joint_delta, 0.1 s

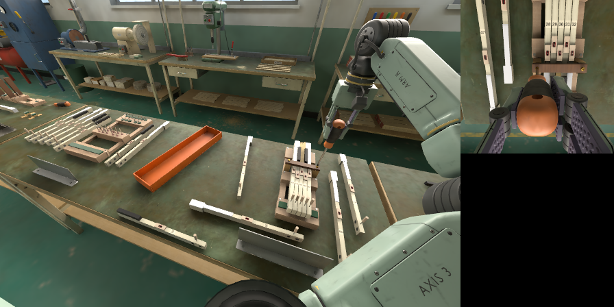R joints 52 108 -72 74 -76 112 -154, 770 -128 240, 0 0 -100, -1 100 0, 31. Torso joints 601. Base. Camera 235 29 539, 71 26 -66, 34 -94 0

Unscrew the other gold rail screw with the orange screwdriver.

R496501504493498506443491 B500500500
